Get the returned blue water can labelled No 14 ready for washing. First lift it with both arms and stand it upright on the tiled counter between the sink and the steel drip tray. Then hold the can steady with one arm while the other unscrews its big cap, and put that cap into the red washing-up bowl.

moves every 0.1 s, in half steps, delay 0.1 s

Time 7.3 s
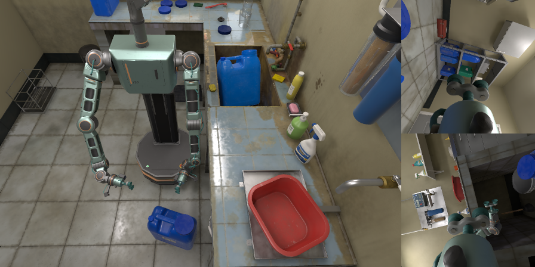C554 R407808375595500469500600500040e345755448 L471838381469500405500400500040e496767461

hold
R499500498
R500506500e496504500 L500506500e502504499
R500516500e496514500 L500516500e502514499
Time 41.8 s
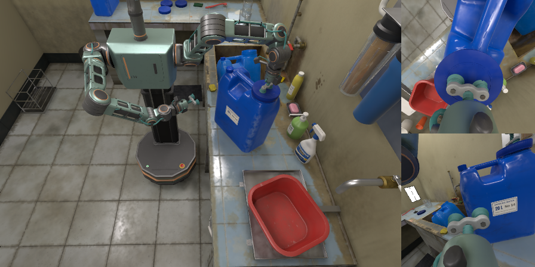C554 R499719464585500553553499415040e393679418 L584686448498600501579502561000e516614451

L480504505500504500500e480508482
L475504508499502498500e477524462
L475506508499500498500e482536455
L484504505e487528466
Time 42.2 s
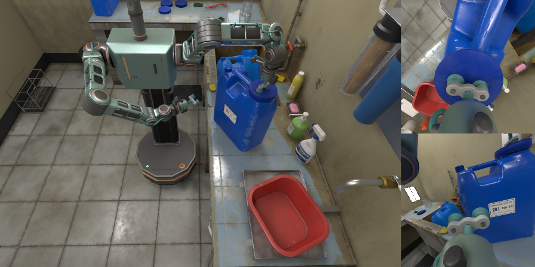C554 R499719464585500553553499415040e393679418 L579686449499600500581501559000e511618445

Le494514485
hold
hold
R519498512
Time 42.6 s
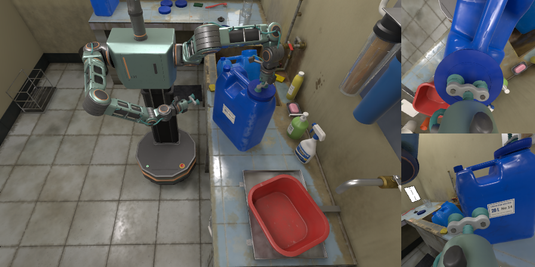C554 R500719464585500553553499415040e393679418 L578686450500600500581500559000e511619443

R540498525
R563498539e547528516
R577498552501500502460e546554519
R584498555e547568523
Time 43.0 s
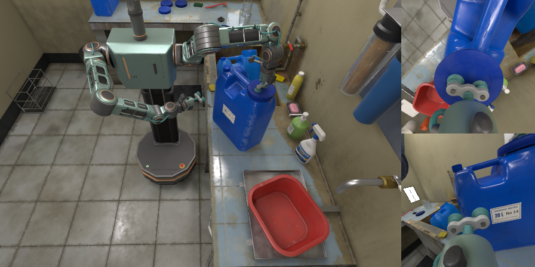C554 R512719472584500554554499416040e402685421 L578686450500600500581500559000e511619443

R579496551e547568528 L498504501
R567496542500500500500e542556528
R553498534e534546526
R539498526e521550523
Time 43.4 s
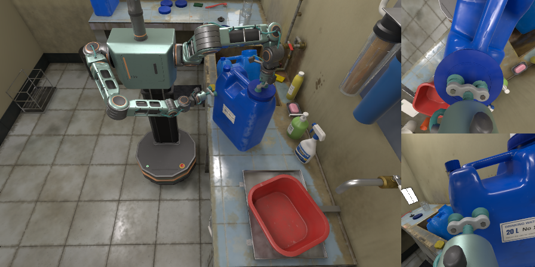C554 R526719481584500554554500416000e411698427 L578686450500600500581500559000e511619443

R525498518e507556519
R512498509e500536512
hold
hold
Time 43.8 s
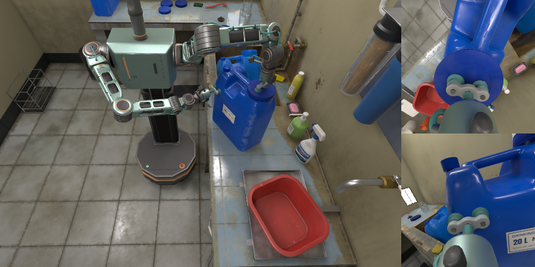C554 R529719484585500553553500415000e412706430 L578686450500600500581500559000e511619443

R503500501
L505504501499496498500
L505504501499488498500e486490508
L507504500500478500500e481480516
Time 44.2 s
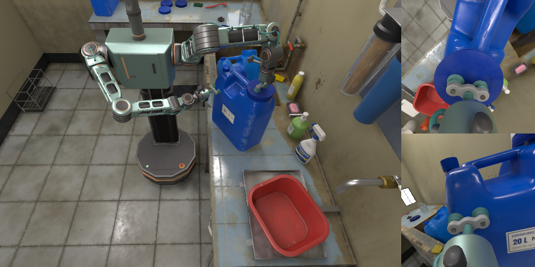C554 R529719483585500552552500415000e412706431 L577686450500600500580500560000e512619444

L507504500500462500500
L507504500500450500500e479492501
L506502499502436499500
L506502499502422499500
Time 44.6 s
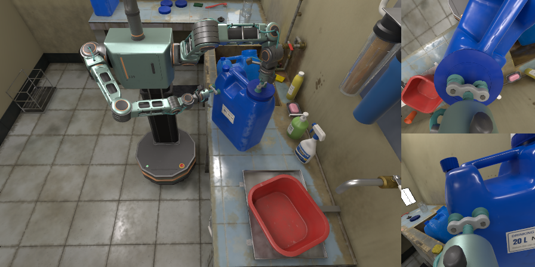C554 R529718483585500552552500415000e413706431 L578686450500600500559500581000e513617446

L505502501502406499500
L505502501502394499500
L504502500503390501500
L504502500503390501500
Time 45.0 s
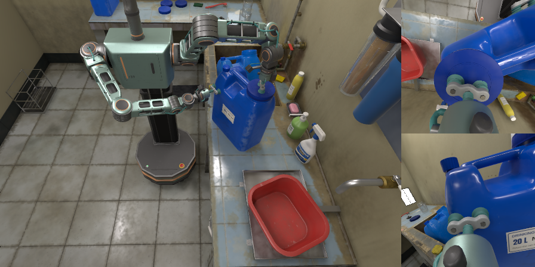C554 R529718484585500552552500415000e414706431 L578686450500600499490501599000e513613450

L504502500503390501500e466480513
L503502501501390502500
L503502501501388502500
L503502501502388503500
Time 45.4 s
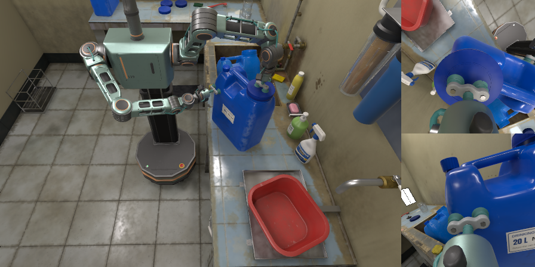C554 R529719484585500552552500415000e414706432 L578686450501600500421501562000e512610454

L503502501502390503500
L503502501502390503500e469478523
R504502500500500500500 L504504500500500500500
hold
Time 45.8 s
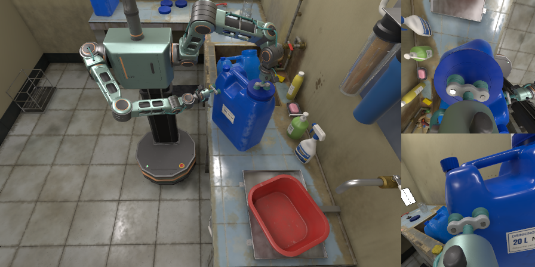C554 R529718484586500551551500414000e414706432 L578685450501600500401501516000e512608457

hold
hold
hold
L504504500500498500500
